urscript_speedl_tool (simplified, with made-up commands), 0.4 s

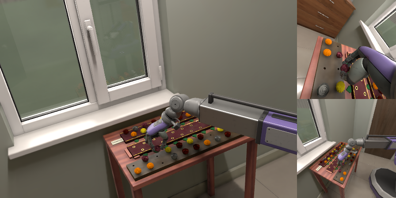R -52 743 990, 0 100 0, -100 0 9, 21, tips 15 28 121, 24 64 123, 6 65 122, -8 29 71, -16 30 62. Camera 804, -5 46 89, 99 12 0

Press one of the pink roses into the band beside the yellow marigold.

speedl(in_tool([-0.136, -0.106, -0.021, 0.00, 0.00, 0.00]), a=5)
rq_move(239)
set_thumb([0.000, 0.000, 0.000])
set_index([0.000, 0.000, 0.000])
set_middle([0.000, 0.000, 0.000])
set_ring([0.001, -0.001, -0.011])
set_little([-0.001, 0.001, -0.007])
